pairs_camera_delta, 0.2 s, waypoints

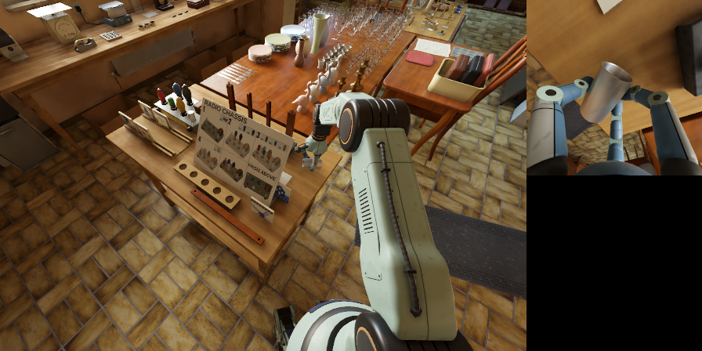R 215 -63 945, -1 59 81, 8 -81 59, 30, tips 0 -40 147, 10 10 143, -10 10 143. Base. Camera 769, 0 -59 -81

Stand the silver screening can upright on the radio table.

position x=+0 y=+0 z=+5 rotation rx=+0.5 ry=+6.5 rz=+8.9 grip=-15 thumb thumb_x=+0 thumb_y=+23 thumb_z=-6 index index_x=+4 index_y=-15 index_z=-2 middle middle_x=-4 middle_y=-15 middle_z=-2
